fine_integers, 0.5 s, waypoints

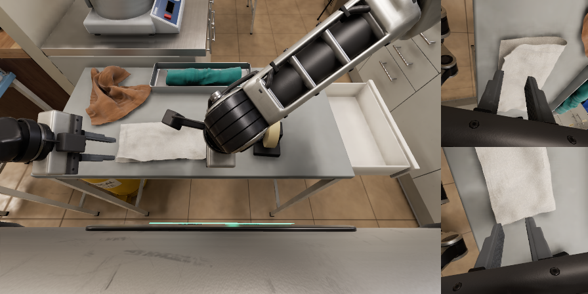R 313 18 876, 37 18 -91, 93 0 37, 30. L 299 261 875, 35 -36 -87, 93 0 37, 30. Base. Head 0 62. Camera 104 0 1252, 47 0 -88, 0 -100 0
31349,1823,87609,20435,21111,5857,3013,29924,26061,87454,19142,17830,69,2991,0,0,0,24,10826

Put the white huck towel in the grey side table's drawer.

31326,1973,90452,20456,21099,5832,3013,29902,26997,90421,19130,17821,73,2991,-47,0,0,48,10808
